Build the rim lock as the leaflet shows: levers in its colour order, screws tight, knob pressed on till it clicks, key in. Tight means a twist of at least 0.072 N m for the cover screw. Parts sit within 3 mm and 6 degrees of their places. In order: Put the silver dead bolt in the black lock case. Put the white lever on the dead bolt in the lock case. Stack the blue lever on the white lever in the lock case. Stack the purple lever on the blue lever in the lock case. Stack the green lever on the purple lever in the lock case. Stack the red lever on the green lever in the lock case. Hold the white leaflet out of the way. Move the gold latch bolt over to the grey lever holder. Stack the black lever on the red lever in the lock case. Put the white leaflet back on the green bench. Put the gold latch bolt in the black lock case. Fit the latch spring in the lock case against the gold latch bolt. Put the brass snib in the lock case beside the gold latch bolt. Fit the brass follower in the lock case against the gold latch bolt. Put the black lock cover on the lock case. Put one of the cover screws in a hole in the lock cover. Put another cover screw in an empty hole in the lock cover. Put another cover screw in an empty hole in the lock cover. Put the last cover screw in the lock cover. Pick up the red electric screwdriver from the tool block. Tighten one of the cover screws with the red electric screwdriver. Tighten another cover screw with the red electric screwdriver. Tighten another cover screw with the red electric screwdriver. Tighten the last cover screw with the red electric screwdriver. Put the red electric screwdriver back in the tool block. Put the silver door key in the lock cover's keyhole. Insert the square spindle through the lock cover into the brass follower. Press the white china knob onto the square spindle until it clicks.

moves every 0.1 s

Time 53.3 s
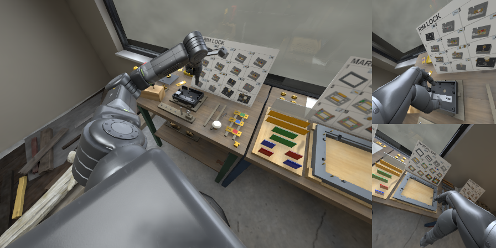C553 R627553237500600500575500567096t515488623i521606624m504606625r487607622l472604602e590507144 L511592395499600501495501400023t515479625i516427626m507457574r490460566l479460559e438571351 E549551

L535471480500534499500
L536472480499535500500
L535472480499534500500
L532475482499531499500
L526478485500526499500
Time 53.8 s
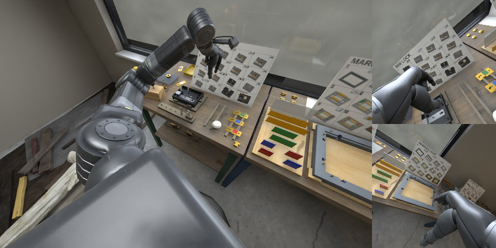C553 R627553237500600500575500567096t515488623i521606624m504606625r487607622l472604602e590507144 L529578384499600500439500421023t515479625i516427626m507457574r490460566l479460559e447569354 E549551

L518485490500518499500
L511490493500511499500
L505495497500505500500
L501498498500502500500
L500500499
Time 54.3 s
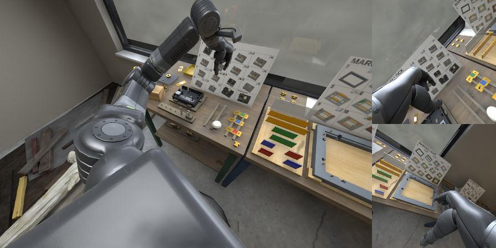C553 R627553237500600500575500567096t515488623i521606624m504606625r487607622l472604602e590507144 L535574381500600501425500434023t515479625i516427626m507457574r490460566l479460559e452569355 E549551

hold
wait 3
L499499500
B499504499
B499511498
B498518495
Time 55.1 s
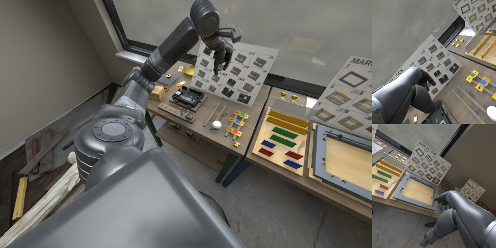C552 R627553237500600500575500567096t515488623i521606624m504606625r487607622l472604602e589507145 L535573381500600501425500434023t515479625i516427626m507457574r490460566l479460559e451569356 E549551

B496525493
B495532492
B495539491
B494544489
B493549487
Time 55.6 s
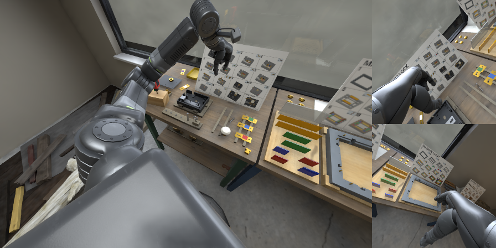C553 R627553237500600500574500567096t515488623i521606624m504606625r487607622l472604602e590507144 L534574382500600500425500433023t515479625i516427626m507457574r490460566l479460559e451569355 E549551

B493554486
B493560485
B492562484
B491567483
B491567483
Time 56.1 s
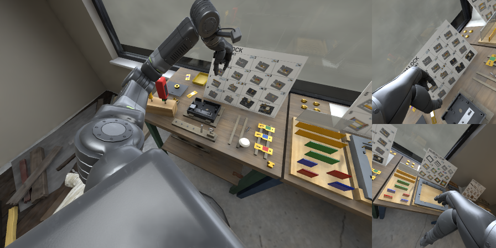C553 R627553237500600500574500567096t515488623i521606624m504606625r487607622l472604602e590507144 L535574381500600500425500433023t515479625i516427626m507457574r490460566l479460559e452569355 E549551

B491570482
B491571482
B491570482
B491569482
B492567483
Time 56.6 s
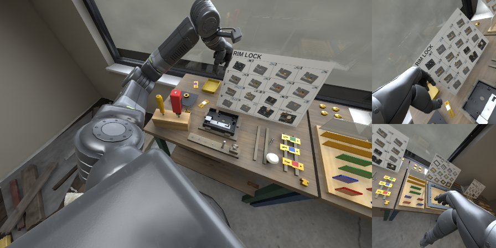C553 R627553237500600500575500567096t515488623i521606624m504606625r487607622l472604602e590507144 L535574381500600500425500434023t515479625i516427626m507457574r490460566l479460559e452569355 E549551

B492565484
B492562484
B492559485
B493555486
B493549487
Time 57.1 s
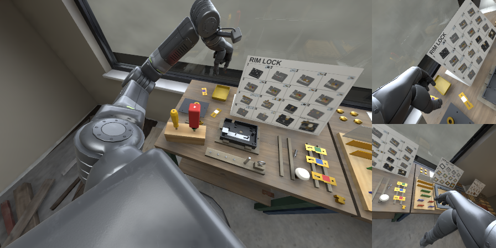C553 R627553237500600500575500567096t515488623i521606624m504606625r487607622l472604602e590507144 L535574381500600500425500434023t515479625i516427626m507457574r490460566l479460559e452569355 E549551

B494543489
B495538490
B496532492
B497524494
B498517496
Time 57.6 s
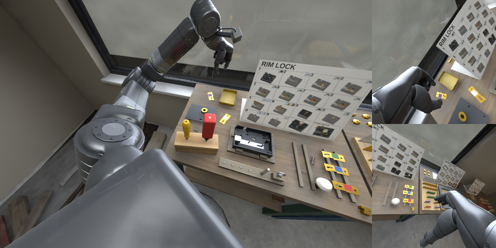C553 R628553237500600500575500567096t515488623i521606624m504606625r487607622l472604602e591507143 L535574381500600500425500434023t515479625i516427626m507457574r490460566l479460559e453569355 E549551

B499510497
hold
hold
L501499499
hold
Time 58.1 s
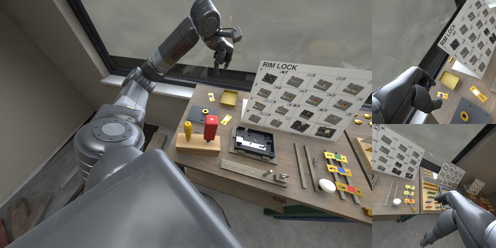C553 R627553237500600500575500567096t515488623i521606624m504606625r487607622l472604602e590507144 L535574381500600500425500434023t515479625i516427626m507457574r490460566l479460559e452569355 E549551

hold
hold
Lt500502500i500497501m500500503
Lt500511501i501487502m499497518
Lt500522501i504479501m498482539
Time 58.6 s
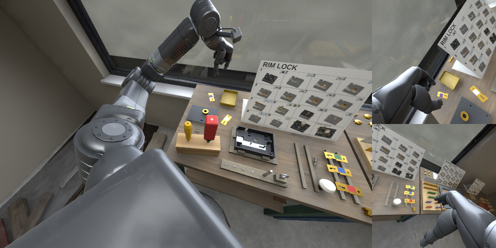C553 R627553237500600500575500567096t515488623i521606624m504606625r487607622l472604602e590507144 L535574381500600500425500433029t515483625i516422627m506457580r490460566l479460559e452569355 E549551

Lt500527499i505474498m499449545
Lt500521497i506481497m501447531
Li505490498m502462509
Lm501481500
hold
